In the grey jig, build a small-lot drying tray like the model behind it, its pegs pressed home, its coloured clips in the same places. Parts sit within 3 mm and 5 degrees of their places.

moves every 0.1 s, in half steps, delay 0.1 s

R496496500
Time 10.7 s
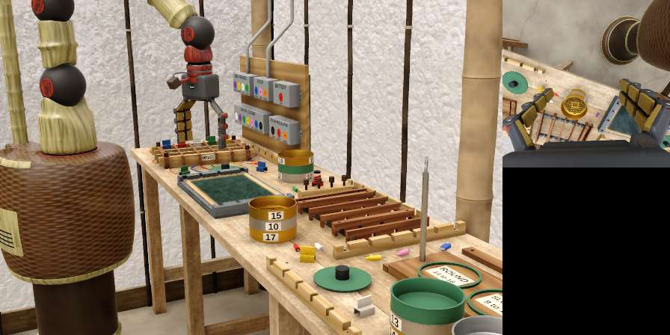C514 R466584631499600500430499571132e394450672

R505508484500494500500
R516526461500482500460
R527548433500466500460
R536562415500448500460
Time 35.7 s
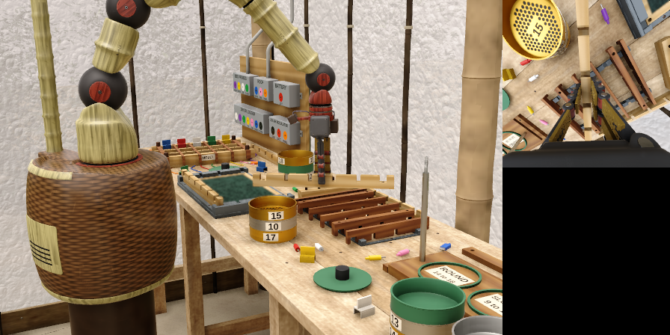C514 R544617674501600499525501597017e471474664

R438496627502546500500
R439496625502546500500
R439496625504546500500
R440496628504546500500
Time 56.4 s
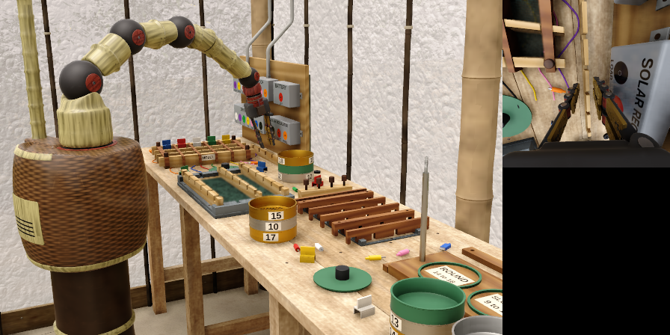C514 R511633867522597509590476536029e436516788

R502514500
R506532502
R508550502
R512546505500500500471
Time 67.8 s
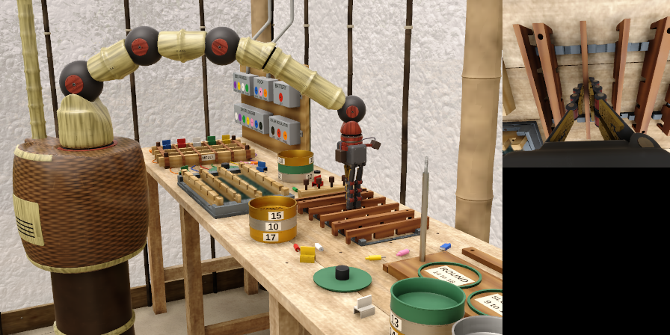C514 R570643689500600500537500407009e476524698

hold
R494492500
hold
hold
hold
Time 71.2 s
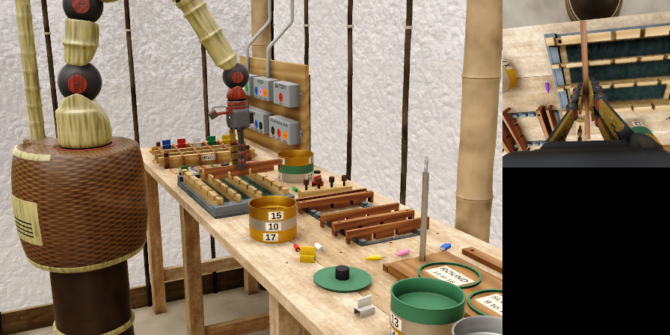C514 R486621725500600500465500594009e426465716

hold
hold
R494494500
hold
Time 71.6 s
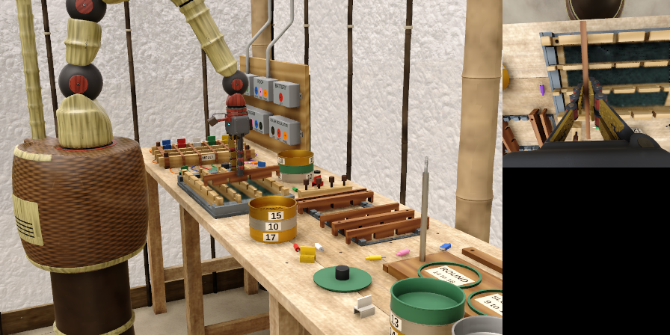C514 R485625725499600500463500593009e429467717

hold
hold
R500498500
R500498500
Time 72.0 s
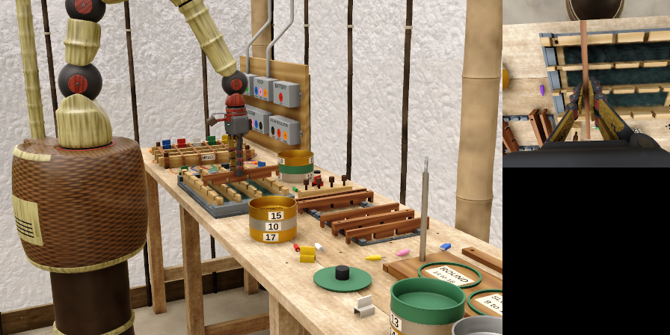C514 R485625725499600500463500593009e429467717

hold
hold
hold
R496504500
R496512502500500502500
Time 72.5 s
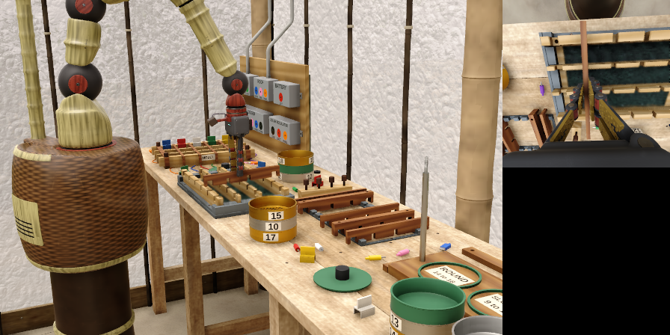C514 R485625725500600500463500593009e429467717

R496524502
R498530502
R496534500
R496530500
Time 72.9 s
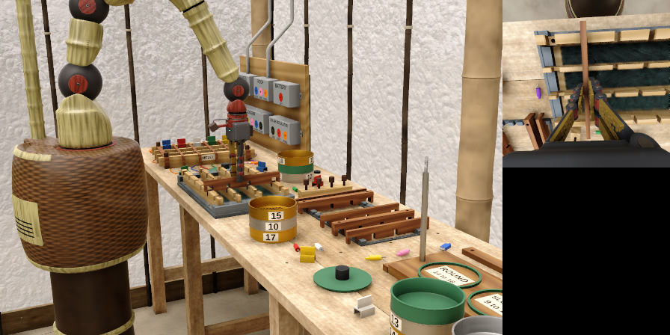C514 R485631726498600500463500593009e433470718

R496532498
R498530500
R496522500
R496506500
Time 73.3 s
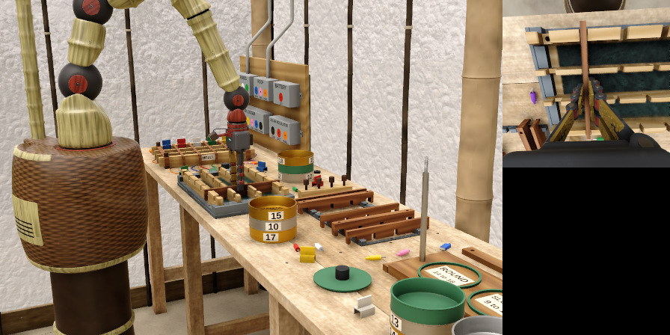C514 R485638726498600500463500593009e437476718

hold
hold
R496500500500500500512
hold
hold
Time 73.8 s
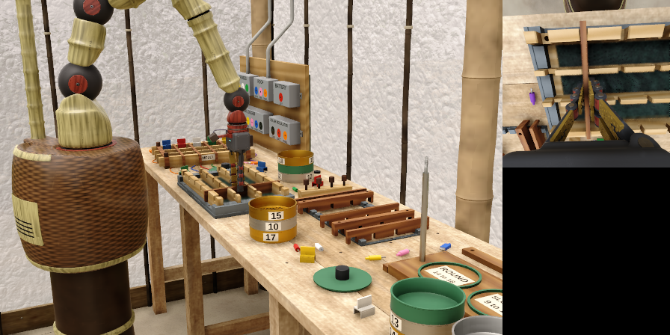C514 R485638726498600500463500593009e437476718

hold
hold
hold
R498476500
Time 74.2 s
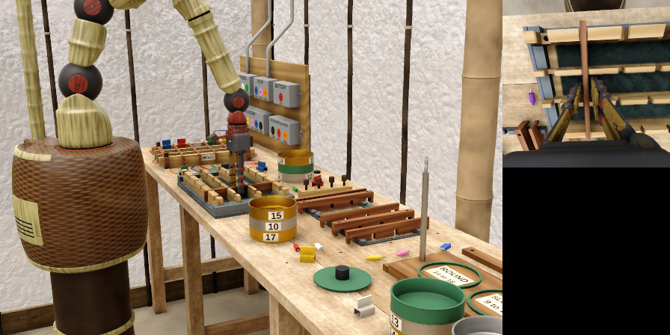C514 R485638726498600500463500593021e438476718

R498440498
R518412489500500498505
R551406472
R586428456
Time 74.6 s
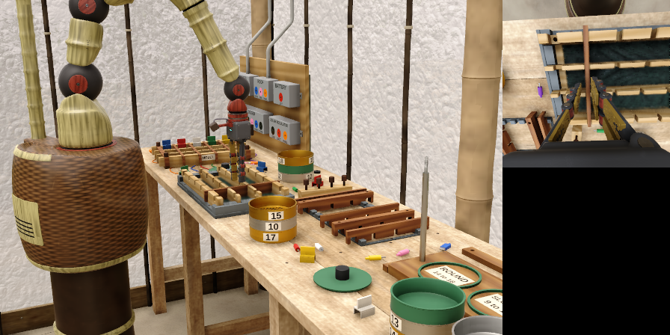C514 R487627724499600500463500593021e432470717

R612460445
R623488439
R627498435
R623496435
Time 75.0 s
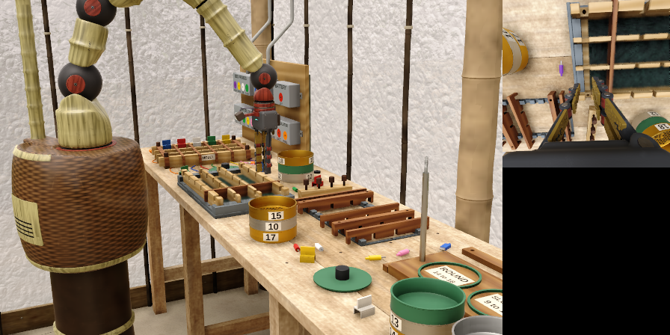C514 R513620712498600500463499593026e442474710

R621494437
R621492437498500496500
R623494437
R623496437
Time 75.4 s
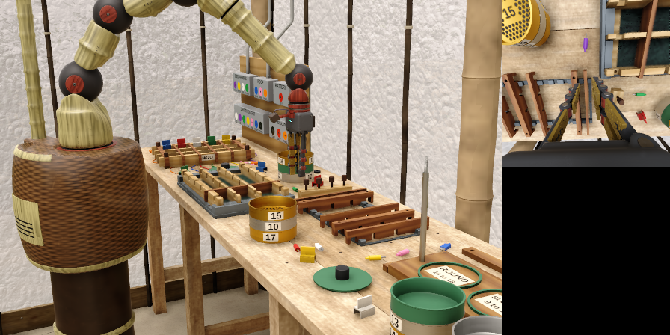C514 R535620701498600500463499593026e452482705

R621498439500500496500
R606498446
R586496456
R553494472
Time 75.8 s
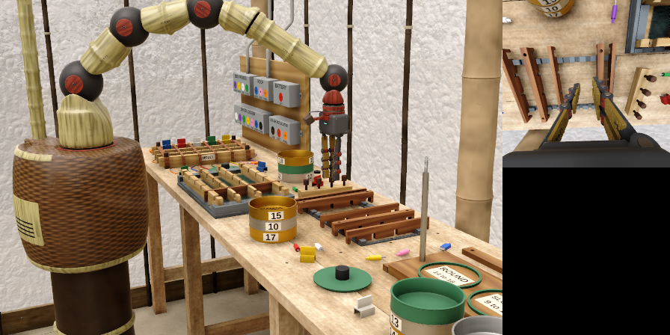C514 R558620689498600501463499593026e465498699

R523494487
R502494498
hold
hold
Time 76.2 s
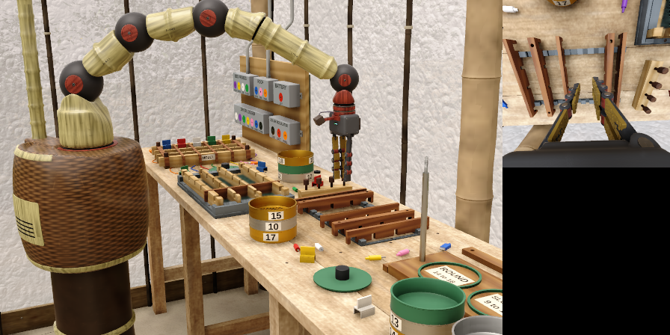C514 R564620687499600500463500593026e469504697

hold
B498496500
B495489500
B492480500
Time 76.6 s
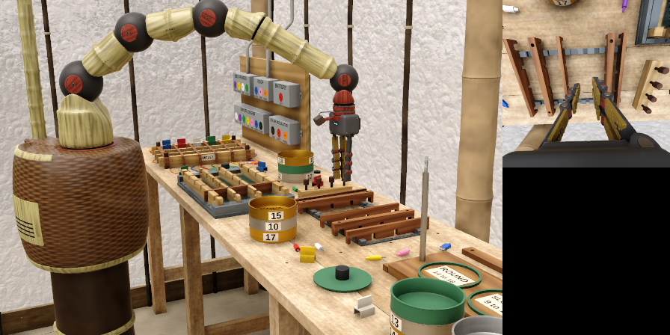C514 R564620686500600500463500593026e470504695

B489473500
B486466500
B483461500
B482457500
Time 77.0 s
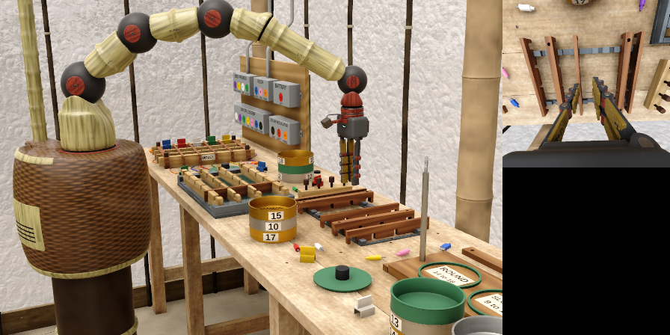C514 R569620674500600500463500593026e473505686

B481455500
B481454500
B481454500
B482457500
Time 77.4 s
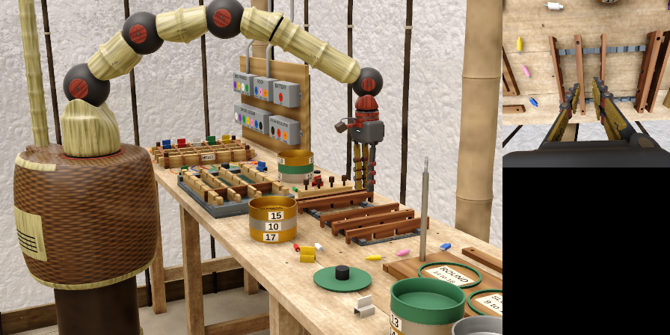C514 R576620656500600500463500593026e480504669

B483461500
B486467500
B489474500
B492482500
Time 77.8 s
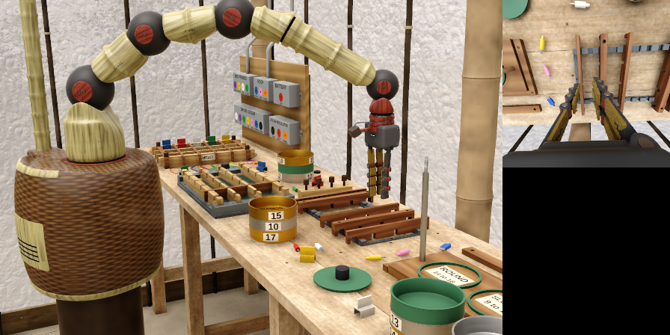C514 R583620640500600500463500593026e488504650

B496491500
hold
hold
hold
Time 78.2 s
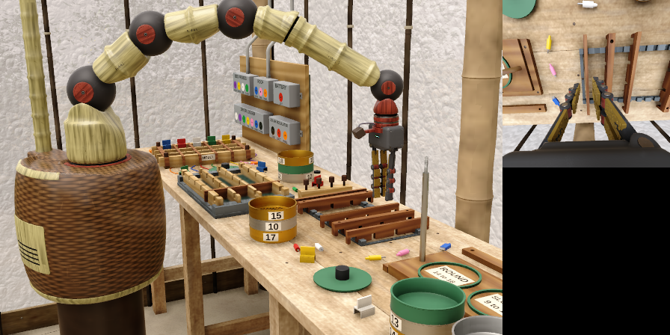C514 R583620638500600500463500593026e489504648

hold
R498500496
R498516498
R498538502
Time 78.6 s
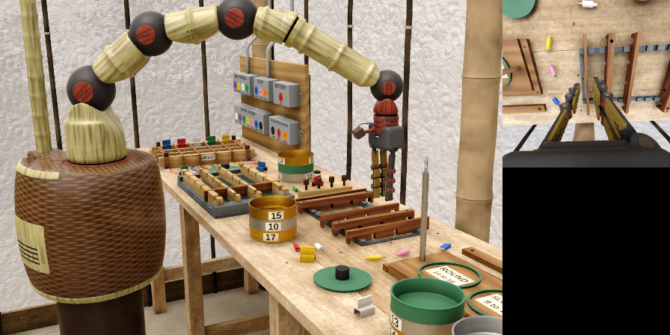C514 R584621638500600500463500593026e489505648

R498560502
R500570500
R498568500
R496562500500500500474
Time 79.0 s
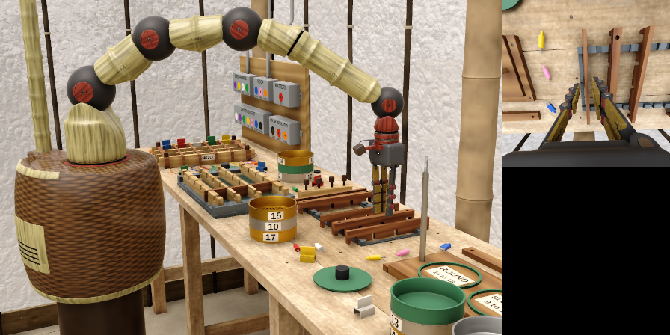C514 R584633638499600500463500593026e492511648

R496546500
R498532500
R498514500
hold
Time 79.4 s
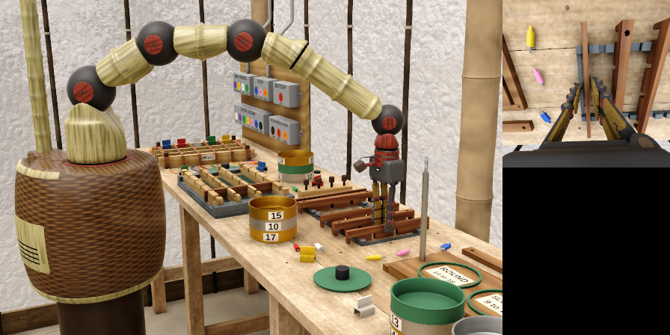C514 R584643638499600500463500593019e494519647

R496496500
hold
hold
hold
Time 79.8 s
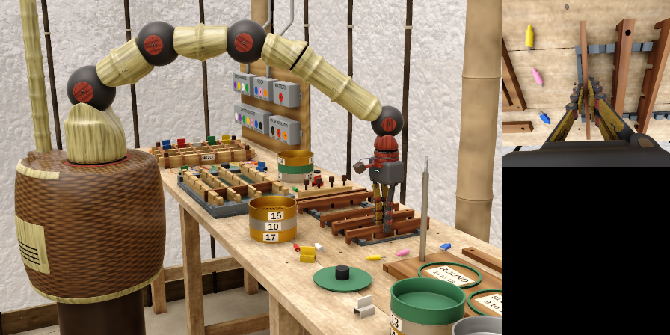C514 R584643638499600500463500593009e494519647

hold
R496494498
hold
R496494498500500498500
hold
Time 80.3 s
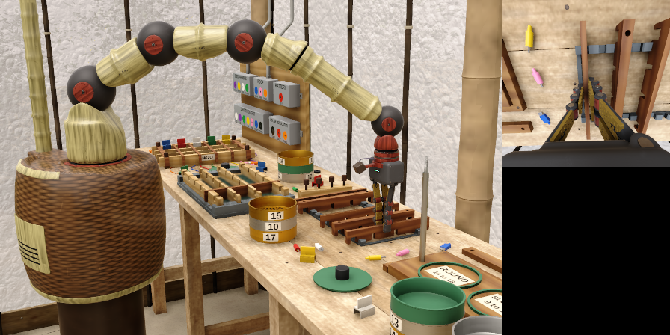C514 R584643638499600500463499593009e494519647

hold
R496462498
R496424500
R494384504
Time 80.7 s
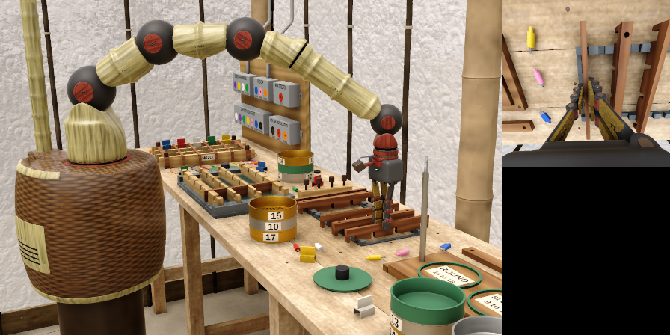C514 R584637637500600501463500593009e492514647

R481376515
R456396540
R431426567
R410462586
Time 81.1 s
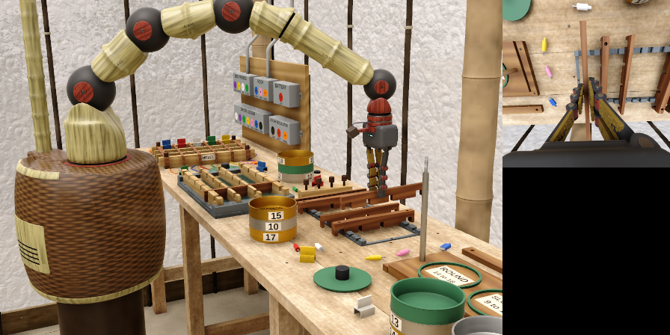C514 R576617645501600500463500593009e484495652

R406482592
R402498594
R404498594
R402498594
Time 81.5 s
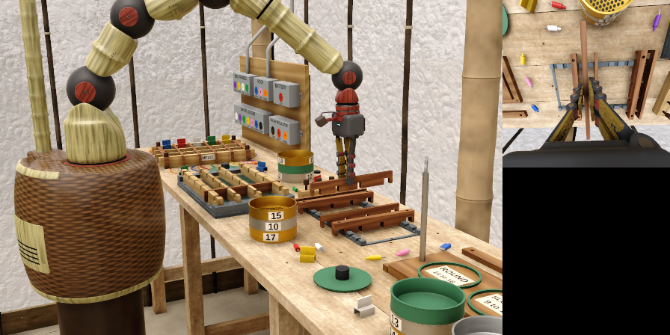C514 R560616661501600500463501593009e475485659

R402496594
R402496594
R404496594
R402498592
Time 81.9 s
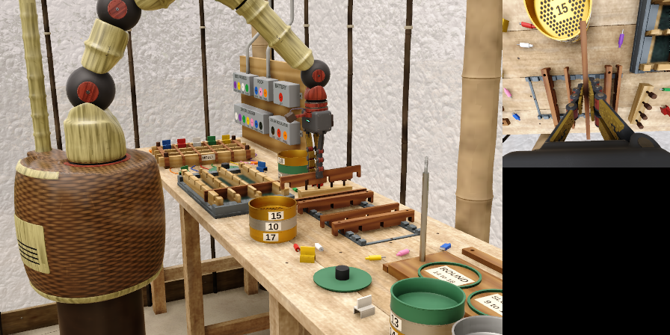C514 R538615682501600499463501593009e462474670

R402496592
R402496594
R404496594
R404498594
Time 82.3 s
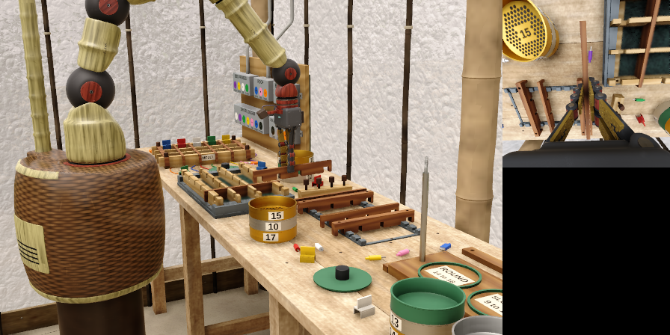C514 R521615698501600499463501593009e454469677

R404496594
R402496594
R402496594
R402496596504500502500
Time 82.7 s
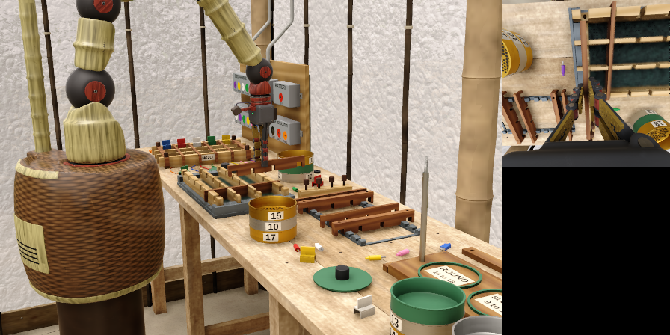C514 R502615717501600499463501593009e443465685

R404500596
R406510590
R414524582
R441540558
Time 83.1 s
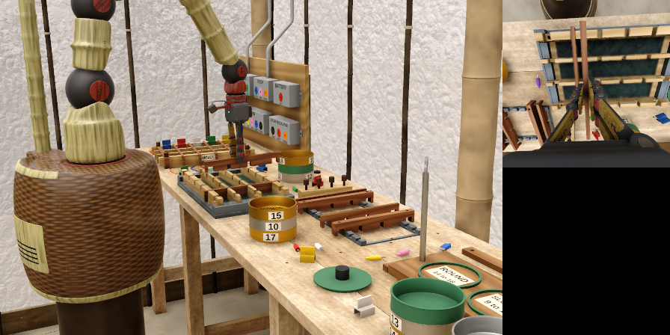C514 R483617735501600500463501593009e434464694

R471550531
R492536508
hold
hold
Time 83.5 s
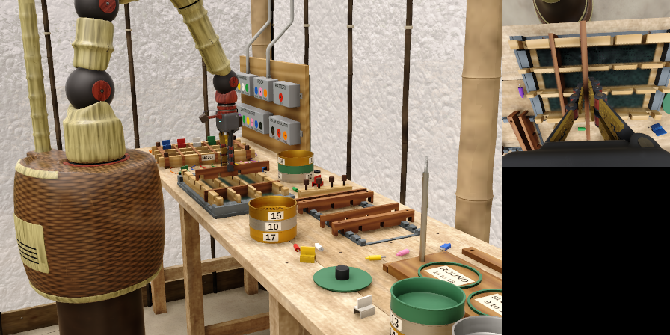C514 R477625741500600500463500593009e435468701

hold
hold
hold
hold
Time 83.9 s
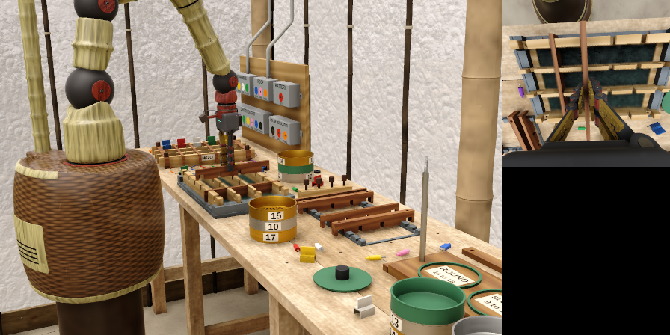C514 R477625741500600500463500593009e435468701

R504498498
R504498498
hold
R500498498
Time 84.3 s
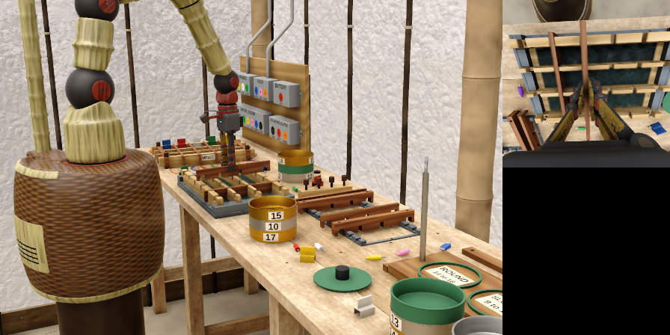C514 R478625741500600500463500593009e435468701

hold
hold
R502506494
R504516492498500500500
R502526492
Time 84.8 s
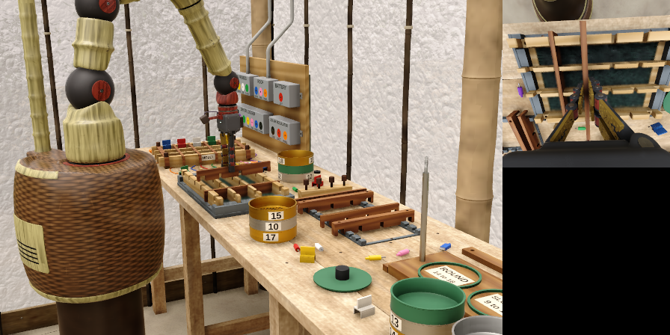C514 R478626741500600500463500593009e435469701

R500532496
R498534496
R498532496
R500532496
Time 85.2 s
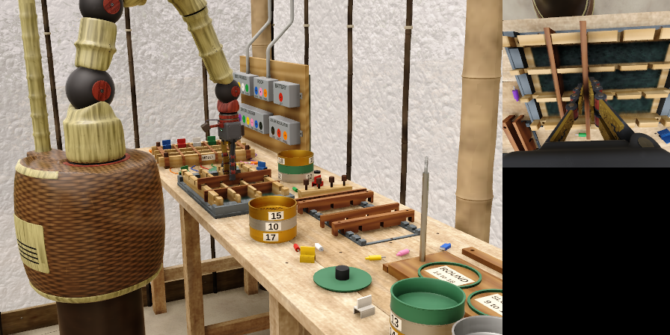C514 R479634741500600499463501593009e439474704

R500532498
R500522498
hold
hold
